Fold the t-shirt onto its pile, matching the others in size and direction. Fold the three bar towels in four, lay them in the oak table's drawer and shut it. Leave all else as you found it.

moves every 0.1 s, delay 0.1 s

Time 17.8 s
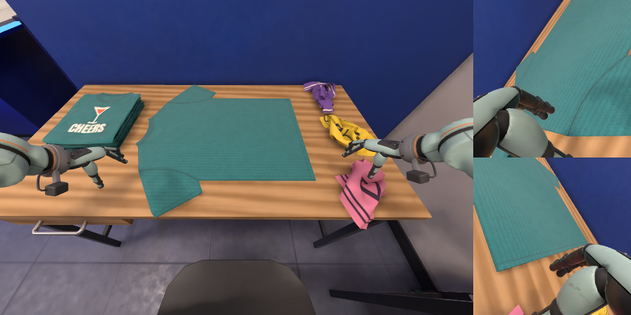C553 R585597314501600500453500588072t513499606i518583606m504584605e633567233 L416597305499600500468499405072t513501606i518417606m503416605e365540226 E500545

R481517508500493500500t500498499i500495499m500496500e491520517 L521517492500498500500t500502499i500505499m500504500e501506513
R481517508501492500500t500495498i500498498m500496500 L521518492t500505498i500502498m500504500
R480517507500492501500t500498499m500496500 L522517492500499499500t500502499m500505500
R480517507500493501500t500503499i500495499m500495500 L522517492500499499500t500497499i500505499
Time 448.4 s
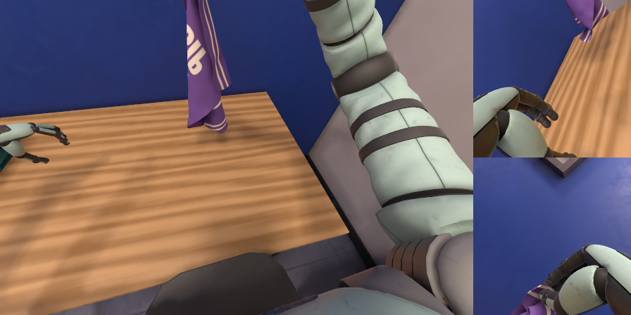C553 R478504349467582547452443567000t513536602i516547604m503547604e557533317 L387583312509598519457521412045t512489605i518432605m503431605e373575218 E485545

hold
hold
hold
hold
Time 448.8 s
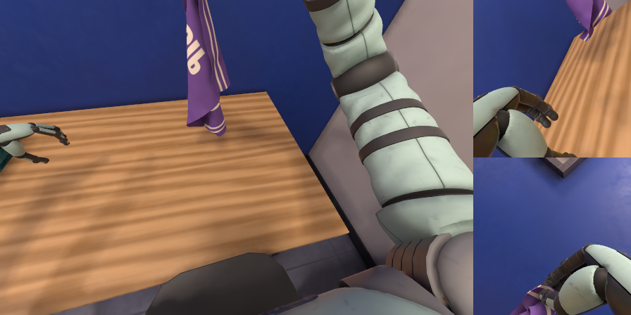C553 R478504349467582547452443567000t513536602i516547604m503547604e557533317 L387583312509598519457521412045t512489605i518432605m503431605e373575218 E485545

hold
hold
hold
hold
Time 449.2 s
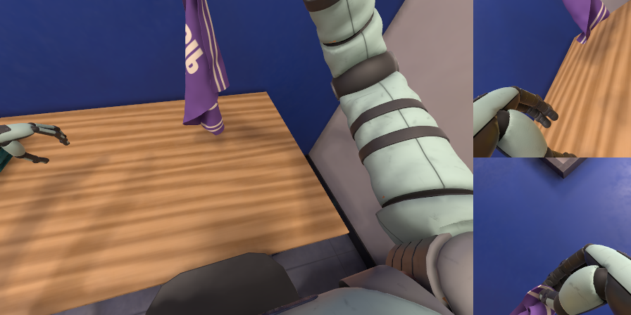C553 R478504349467582547452443567000t513536602i516547604m503547604e557533317 L387583312509598519457521412045t512489605i518432605m503431605e373575218 E485545

hold
hold
hold
hold
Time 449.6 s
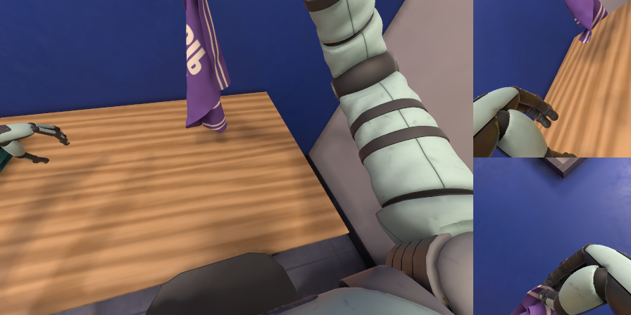C553 R478504349467582547452443567000t513536602i516547604m503547604e557533317 L387583312509598519457521412045t512489605i518432605m503431605e373575218 E485545

hold
hold
hold
hold
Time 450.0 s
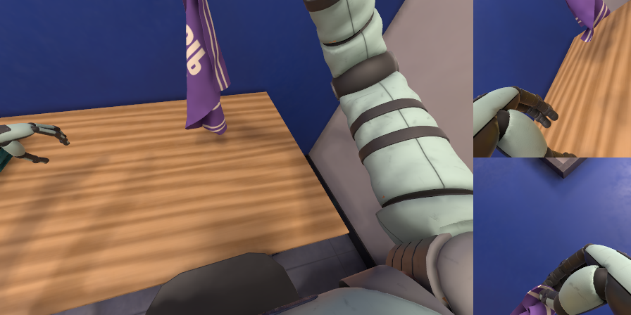C553 R478504349467582547452443567000t513536602i516547604m503547604e557533317 L387583312509598519457521412045t512489605i518432605m503431605e373575218 E485545

hold
hold
hold
hold
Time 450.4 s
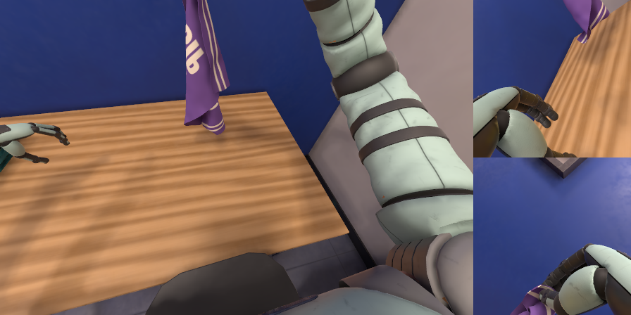C553 R478504349467582547452443567000t513536602i516547604m503547604e557533317 L387583312509598519457521412045t512489605i518432605m503431605e373575218 E485545

hold
hold
hold
hold
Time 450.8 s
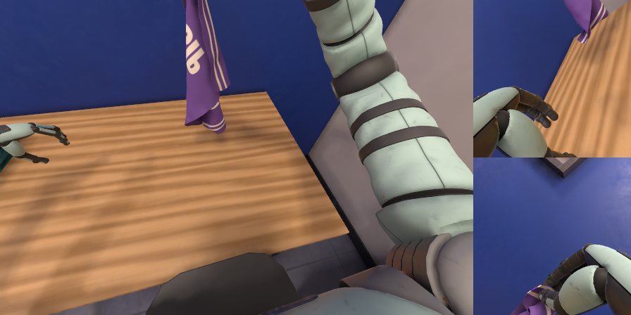C553 R478504349467582547452443567000t513536602i516547604m503547604e557533317 L387583312509598519457521412045t512489605i518432605m503431605e373575218 E485545

hold
hold
hold
hold
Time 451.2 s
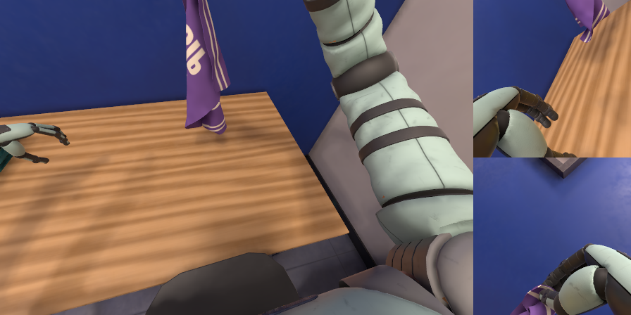C553 R478504349467582547452443567000t513536602i516547604m503547604e557533317 L387583312509598519457521412045t512489605i518432605m503431605e373575218 E485545

R496499499501498501500 L500499498501500500500
R490499499501497501500 L499500497501500499500
R486500498501496501500 L498500496501500499500
R483500498501495501500 L497500496502499499500
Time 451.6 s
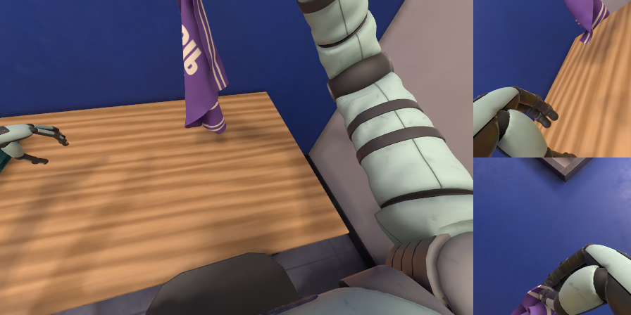C553 R474504349464581546450442564000t513536602i516547604m503547604e554534317 L386584311510597520457522413045t512489605i518432605m503431605e373576217 E485545

R481501497501494501500 L496501496502499499500
R480501497501494501500 L496501495502500499500
R479501497501494501500 L496501495502500499500
R478501497501494502500 L496500495503499499500
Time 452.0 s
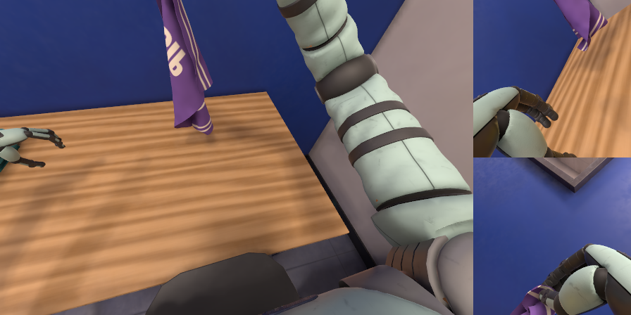C553 R464505349460581544445441559000t513536602i516547604m503547604e548535317 L384585310512597523458526413045t512489605i518432605m503431605e374578214 E485545

R477501496502493502500 L495501494503499500500
R476501496502493502500 L495501494502499500500
R476501496501494502500 L495501494502500499500
R476502496501496502500 L495501495503500498500
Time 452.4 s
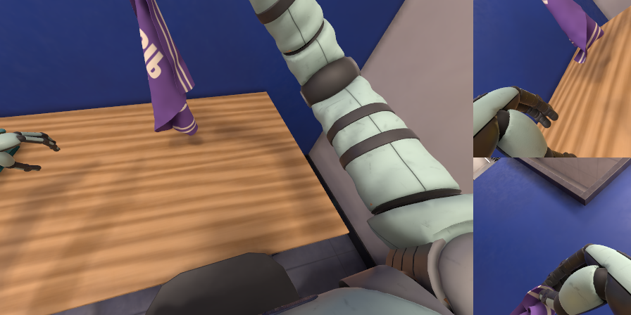C553 R452506347454579541441438552000t513536602i516547604m503547604e541536316 L381586308513595527459530414045t512489605i518432605m503431605e375581211 E485545

R477502495502497502500 L495502495503499499500
R477501494502497502500 L495501495502499499500
R479501494502497502500 L496501495502500499500
R480501495502497502500 L497501495502500499500
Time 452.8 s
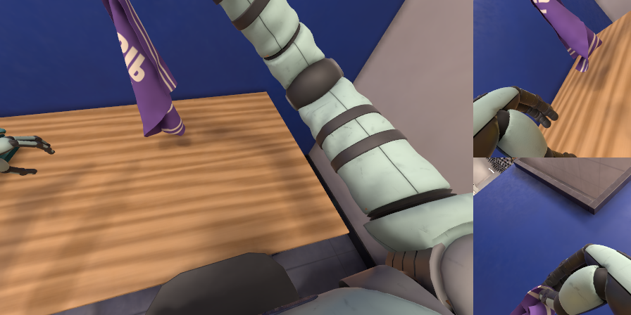C553 R441508345450577540440436548000t513536602i516547604m503547604e534536315 L379588306514594531461534415045t512489605i518432605m503431605e376583209 E485545

R482501495501498502500 L497500495502499500500
R484501495501498502500 L497500496502499500500
R486500495501498502500 L497500497502500499500
R489500496501498501500 L498500497
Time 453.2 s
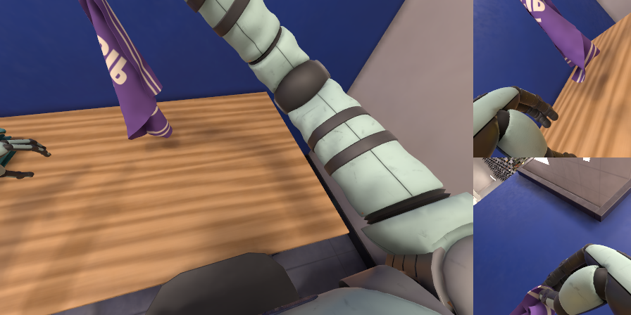C553 R433508344447575540440434545000t513536602i516547604m503547604e529537313 L377588305515593534462537415045t512489605i518432605m503431605e377585207 E485545

R494500497
hold
hold
hold
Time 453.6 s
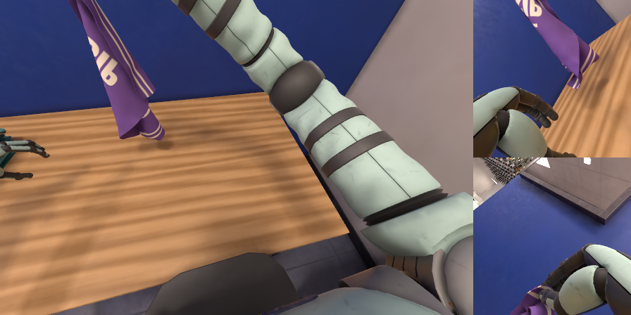C553 R431509343447575539440434544000t513536602i516547604m503547604e528537312 L376589304516593534462537416045t512489605i518432605m503431605e377585207 E485545

hold
R502498499
hold
hold
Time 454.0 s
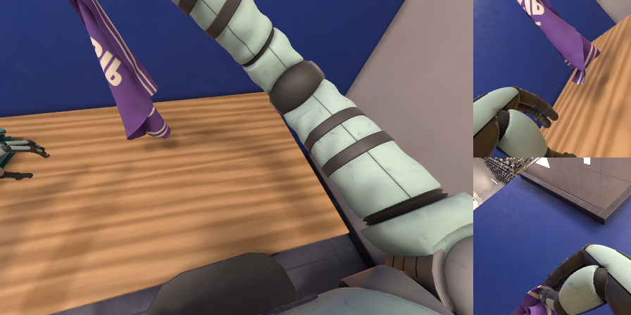C553 R431509343446575539440433544000t513536602i516547604m503547604e528537312 L376589304516593534462537416045t512489605i518432605m503431605e377585207 E485545

hold
hold
hold
hold
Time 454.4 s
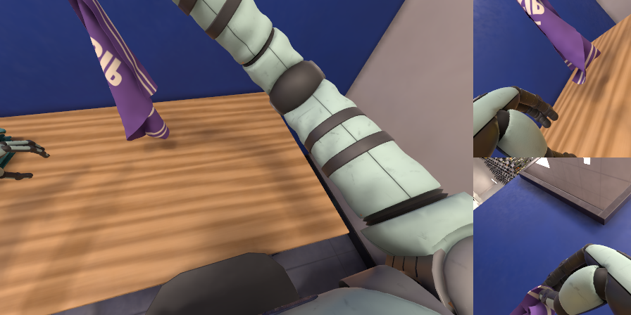C553 R431509343446575539440433544000t513536602i516547604m503547604e528537312 L376589304515593534462537416045t512489605i518432605m503431605e377585207 E485545

hold
hold
hold
hold
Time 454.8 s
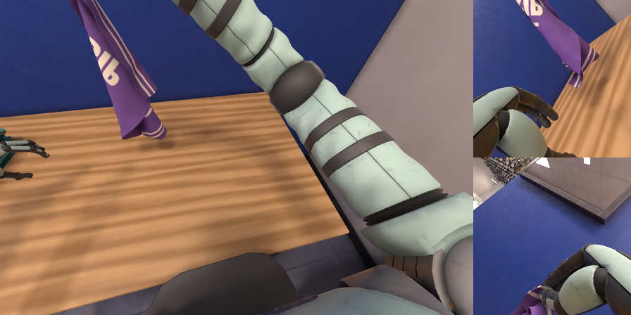C553 R431509343446575539440433544000t513536602i516547604m503547604e528537312 L376589304515593534462537416045t512489605i518432605m503431605e377585207 E485545

hold
hold
hold
hold
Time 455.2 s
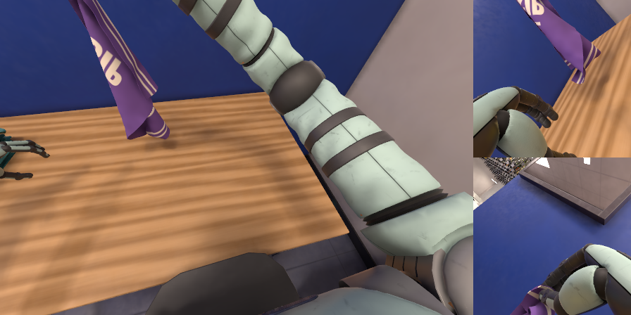C553 R431509343446575539440433544000t513536602i516547604m503547604e528537312 L376589304515593534462537416045t512489605i518432605m503431605e377585207 E485545

hold
hold
hold
hold
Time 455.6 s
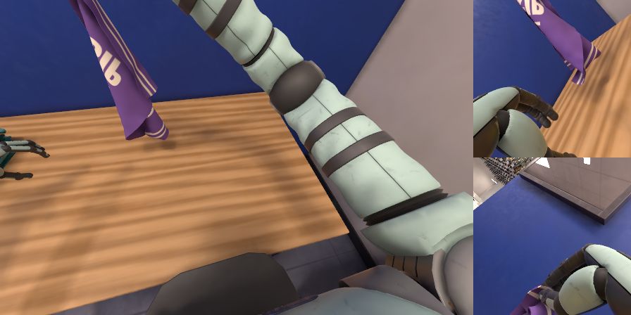C553 R431509343446575539440433544000t513536602i516547604m503547604e528537312 L376589304515593534462537416045t512489605i518432605m503431605e377585207 E485545

hold
hold
hold
hold
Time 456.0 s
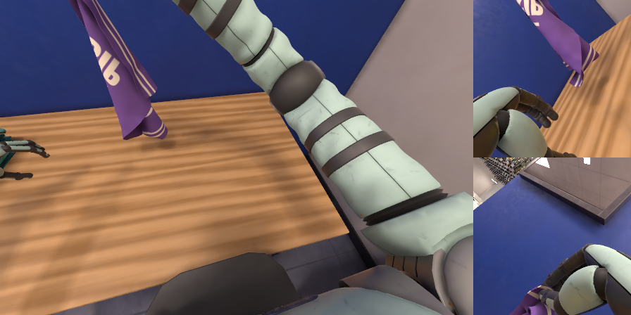C553 R431509343446575539440433544000t513536602i516547604m503547604e528537312 L376589304515593534462537416045t512489605i518432605m503431605e377585207 E485545

hold
hold
hold
hold
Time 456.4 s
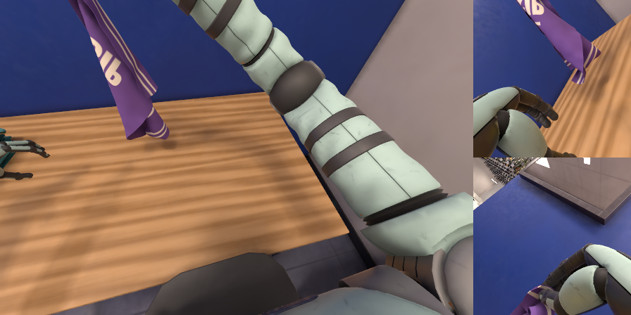C553 R431509343446575539440433544000t513536602i516547604m503547604e528537312 L376589304515593534462537416045t512489605i518432605m503431605e377585207 E485545

hold
hold
hold
hold
hold
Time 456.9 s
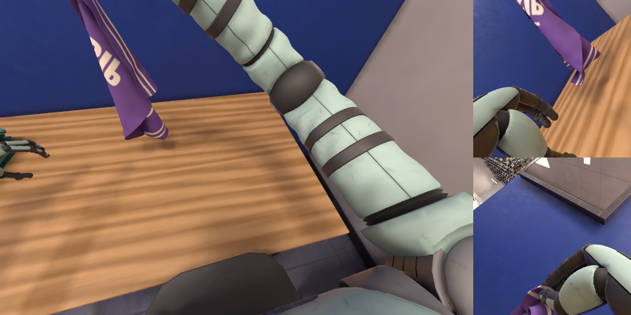C553 R431509343446575539440433544000t513536602i516547604m503547604e528537312 L376589304516593534462537416045t512489605i518432605m503431605e377585207 E485545

hold
hold
R506506499500498500500
R511515500499496499500
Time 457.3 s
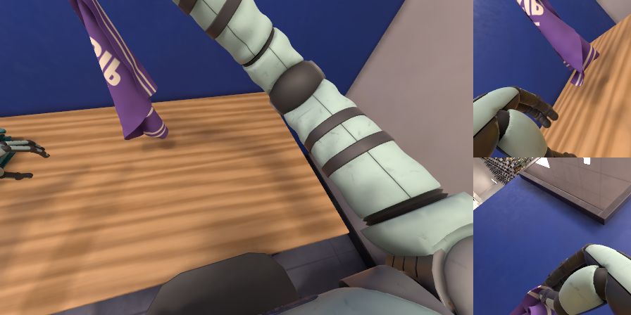C553 R432510343446575539439434543000t513536602i516547604m503547604e529538313 L376589304516593534462537416045t512489605i518432605m503431605e377585207 E485545

R514520501499496499500
R516522501499495498500
R518524499498495498500
R519524498498497498500
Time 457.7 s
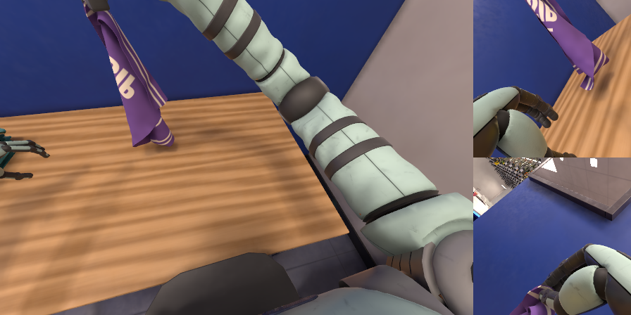C553 R438521343445577534435436540000t513536602i516547604m503547604e536547315 L376589304516593534462537416045t512489605i518432605m503431605e377585207 E485545

R521525497498498497500
R524526497498498496500
R527527496498498496500
R529528495498498496500
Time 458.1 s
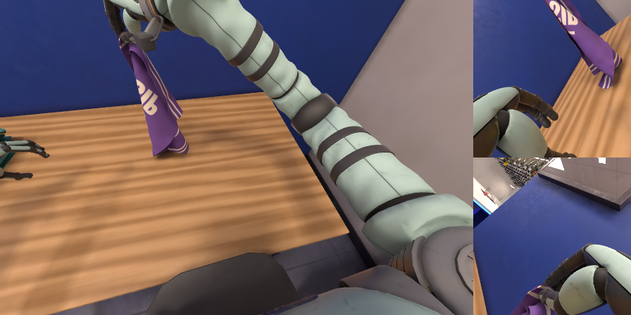C553 R448533342448580531431440540000t513536602i516547604m503547604e547556317 L376589304516593534462537416045t512489605i518432605m503431605e377585207 E485545

R530529494497498496500
R531529494497498495500t503517492
R531530494497498495500 L501498499
R531531494497499495500
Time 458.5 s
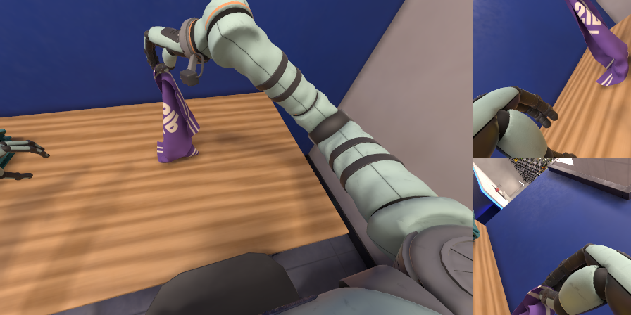C553 R461547340453584526426446540000t513537602i516547604m503547604e560564315 L376589304516593534462537416045t512489605i518432605m503431605e377585207 E485545

R532531494497499495500
R533531493497499496500
R534531493498499496500e532519487
R534531493497499495500e531517485
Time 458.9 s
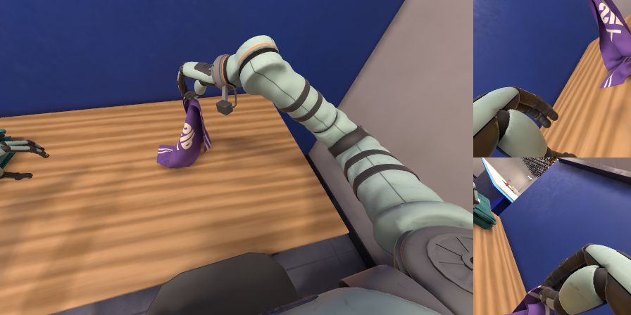C553 R475561337457588523423452541000t513537602i516547604m503547604e575572311 L376589304516593534462537416045t512489605i518432605m503431605e377585207 E485545

R534531493497499495500
R534531493498499495500
R533531494498499495500
R533530494497499496500
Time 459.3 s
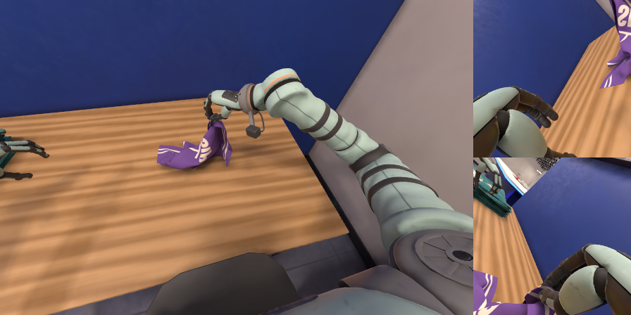C553 R490576334463591520419458541000t513537602i516547604m503547604e589578302 L376589304516593534462537416045t512489605i518432605m503431605e377585207 E485545

R533529494497499496500
R532528494498499496500
R531528493498500496500
R530527493498500496500e522506477
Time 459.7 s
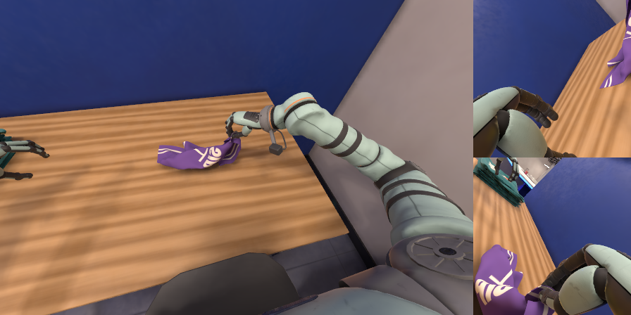C553 R504589332468593516416464542000t513537602i516547604m503547604e603581292 L376589304516593534462537416045t512489605i518432605m503431605e377585207 E485545

R528525494498500496500
R527523495498500497500
R526522495499500497500
R525521495499500497500
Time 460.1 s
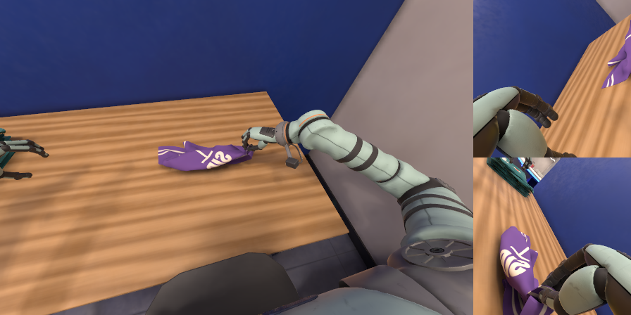C553 R516600329472595514415469542000t513537602i516547604m503547604e612581281 L376588304516593534462537416045t512489605i518432605m503431605e377585207 E485545

R523520495498500497500
R521517496499500497500
R519515496499500498500
R516513496499500498500
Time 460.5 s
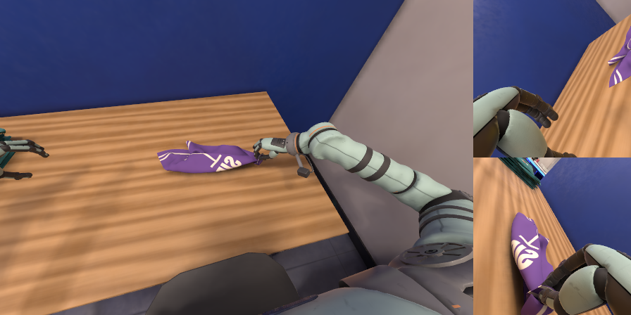C553 R525609328476596512414473543000t513537602i516547604m503547604e617580274 L376588304515593534462537416045t512489605i518432605m503431605e377585207 E485545

R509507498
R503501499
hold
hold
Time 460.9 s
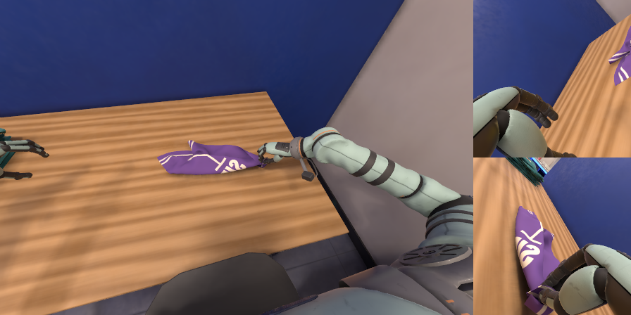C553 R527611327477597512413474543000t513537602i516547604m503547604e618580272 L376588304515593534462537415045t512489605i518432605m503431605e377585207 E485545

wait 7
R500499500
hold
R500498499
hold
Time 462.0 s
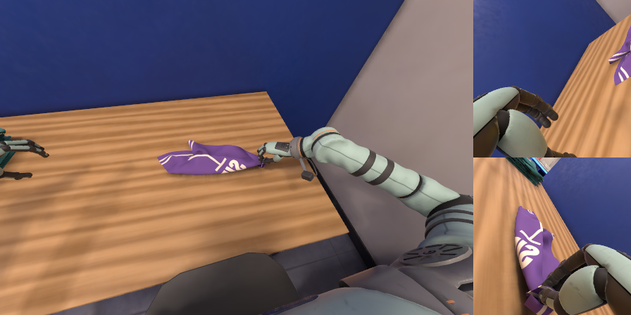C553 R527611327477597512413474543000t513537602i516547604m503547604e618580273 L376588304515593534462537415045t512489605i518432605m503431605e377585207 E485545

hold
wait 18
L508498503499496500500e502503504
L516499508497493501500
L521499512495491501500
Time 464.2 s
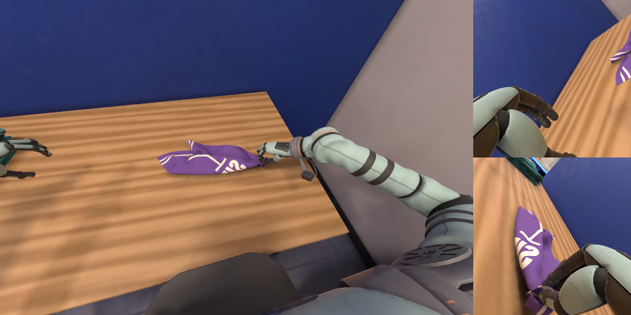C553 R527611327477597512413474543000t513537602i516547604m503547604e618580273 L379589306513594533466535413045t512489605i518432605m503431605e377586208 E485545

L523499513495490501500
L526501514495489501500
L528502515494488501500
L529503516494487501500e501497524
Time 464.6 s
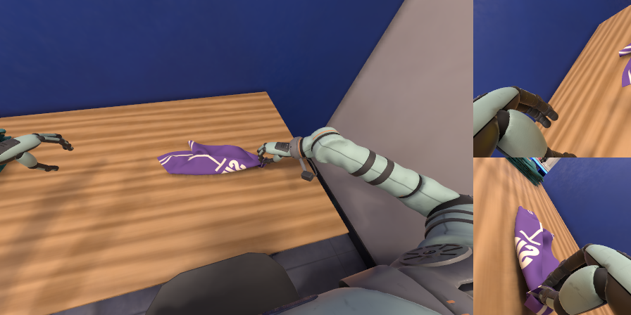C553 R527611327477597512413474543000t513537602i516547604m503547604e618580273 L390590313507597525481526405045t512489605i518432605m503431605e375583213 E485545

L530504517494486501500e504500530
L531505517493485501500e505499535
L531506517493485501500e508500538
L532506518494484500500e513502540
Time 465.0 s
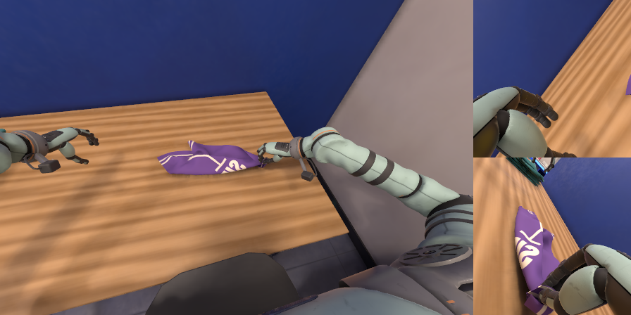C553 R527611327477597512413474543000t513537602i516547604m503547604e618580273 L403593320500599515503515401045t512489605i518432605m503431605e378582228 E485545

L532507518495484499500e518504540
L531510517496484499500
L530513516496484499500
L529514515496484498500
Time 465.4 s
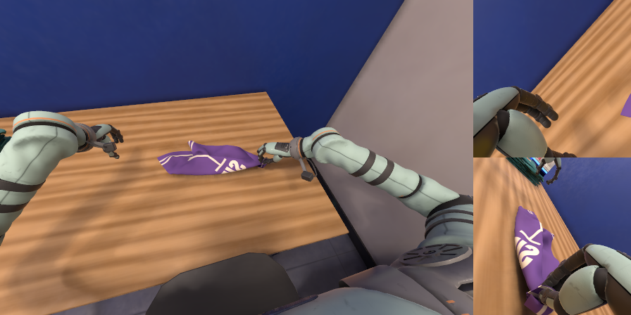C553 R527611327477597512413474543000t513537602i516547604m503547604e618580272 L416599329498600508528508404045t512489605i518432605m503431605e386585244 E485545

L527516515496484498500
L525517514496485499500
L524517512497487499500
L521518511497488499500
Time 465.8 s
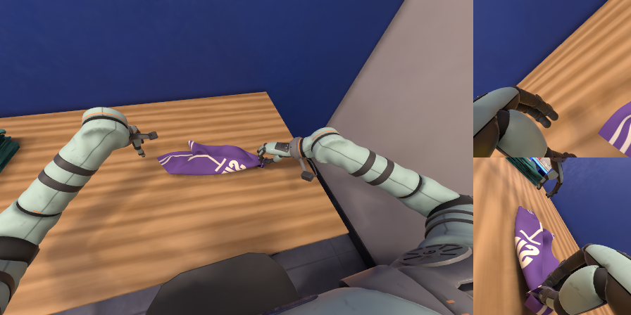C553 R527611327477597512413474543000t513537602i516547604m503547604e618580272 L428607335500600501549501413045t512489605i518432605m503431605e399589256 E485545

L518519510497489498500
L516519508497490498500
L513518505498492498500
L507510502499496499500
